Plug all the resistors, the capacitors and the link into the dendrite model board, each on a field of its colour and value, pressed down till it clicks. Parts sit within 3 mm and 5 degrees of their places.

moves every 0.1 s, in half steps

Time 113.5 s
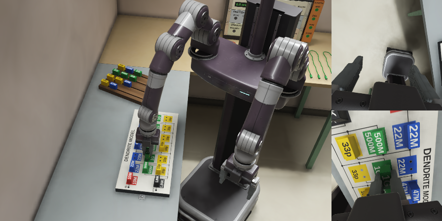C543 R491807512500600500401500511018e511687536 L568760434500600501420500561094e592651474

R500508502
R502508502
R500510500
R500512502
R500514502
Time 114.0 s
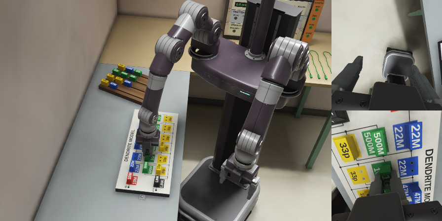C543 R491809512500600500401500511018e510689536 L568760434500600501420500561094e592651474

R500516502
R500514502
R500518502
R500522502
R500524502
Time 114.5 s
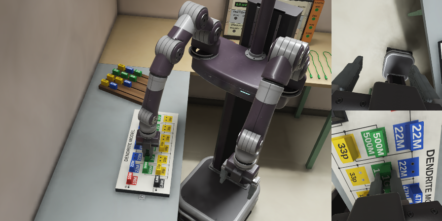C543 R491810512500600500401500511018e510690535 L569760435500600501420500561094e592651474

R500528502
R500530502
R498500500 L498500500
hold
hold
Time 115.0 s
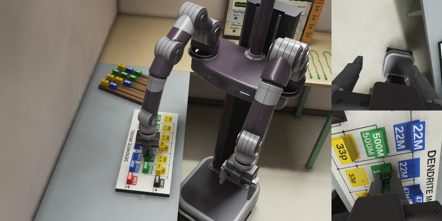C543 R491811511500600500401500511018e510691535 L568760434501600501420500561094e592651474

hold
R500500500
hold
R500498502
hold
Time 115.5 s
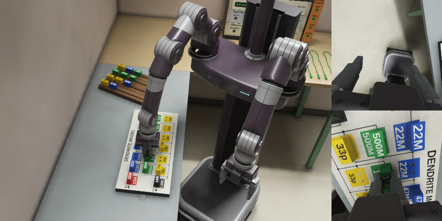C543 R491811511500600500401500511018e510691535 L568760434501600501420500561094e592651474

hold
hold
R500498502500500500520
hold
hold
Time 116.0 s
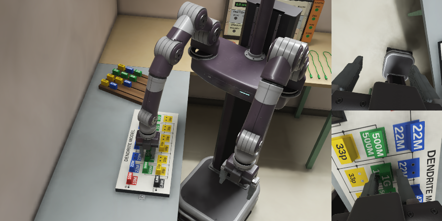C543 R491811512500600500401500511038e510691535 L568760434500600501420500561094e592651474

hold
hold
R500486502500502500500
R500466502500506500500
R498452520500516500500
R490450547500528500500
